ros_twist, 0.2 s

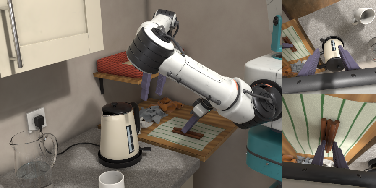R 535 -87 32, 56 11 -82, -19 98 0, 22. L 426 229 309, 26 0 -97, 0 100 0, 60. Base. Camera -338 956 672, 71 -63 -33, -67 -74 -4

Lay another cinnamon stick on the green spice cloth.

right_twist: {linear: {x: 0.000, y: 0.000, z: 0.000}, angular: {x: 0.00, y: 0.00, z: 0.00}}
right_gripper: {position: 0.028}
left_twist: {linear: {x: 0.000, y: 0.000, z: 0.000}, angular: {x: 0.00, y: 0.00, z: 0.00}}
left_gripper: {position: 0.060}
cmd_vel: {linear: {x: 0.000, y: 0.000}, angular: {z: 0.00}}
